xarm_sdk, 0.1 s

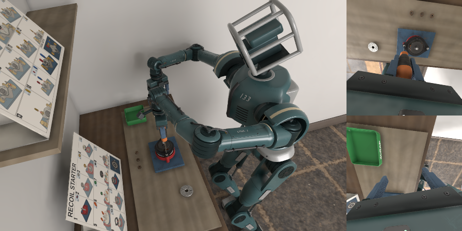R 403 -398 161, 1 -1 -100, -94 -33 0, 92. L 454 -32 231, 3 1 -100, -12 -99 -2, 29. Base. Camera 523 754 1030, -12 -74 -67, -97 24 -10
right.set_servo_cartesian([402.8, -398.3, 161.3, -179.7, -0.4, -70.8])
right.set_gripper_position(713)
left.set_servo_cartesian([454.3, -32.5, 230.9, -179.1, -1.6, -6.8])
left.set_gripper_position(223)
base.move(0.0, 0.0, 0.0)

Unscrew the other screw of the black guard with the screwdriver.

right.set_servo_cartesian([403.1, -398.3, 161.3, -179.7, -0.4, -70.8])
left.set_servo_cartesian([455.1, -33.4, 228.9, -179.1, -1.6, 23.7])
left.set_gripper_position(4)
